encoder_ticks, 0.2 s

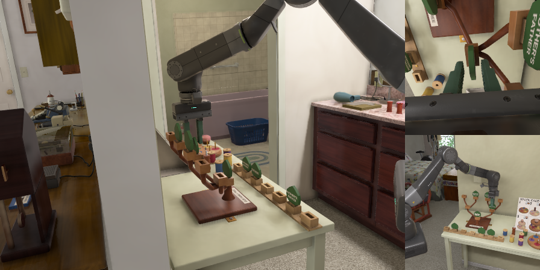R joints -9 57 54 0 69 52, 716 35 176, 0 -1 -100, 68 74 0, 27. Torso joints 430. Base. Camera 220 863 448, 47 -84 -26, -88 -47 -7
1948,2699,2663,2044,2829,2635,27,430,0,0,2048

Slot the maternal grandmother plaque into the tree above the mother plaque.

1947,2694,2662,2044,2834,2636,27,430,0,0,2048
